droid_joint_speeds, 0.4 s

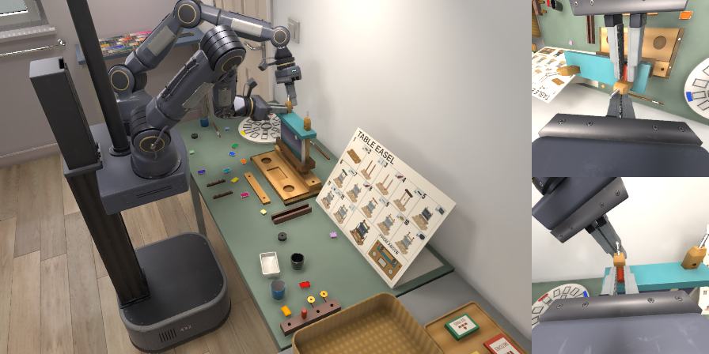R joints 9 39 24 134 21 -69 141, 524 -141 242, 95 0 -30, 0 -100 0, 12. L joints -32 59 -7 56 11 63 24, 567 -140 256, 1 -42 -91, 0 91 -42, 2. Torso joints 572. Base. Camera -22 -1257 911, 31 73 -62, 91 -41 -4

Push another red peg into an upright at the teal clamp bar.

[0.00, 0.02, -0.01, -0.01, -0.01, -0.02, 0.00, 0.77, 0.00, 0.00, 0.00, 0.00, 0.00, 0.00, 0.00, 0.95, 0.000, 0.000, 0.000, 0.000]
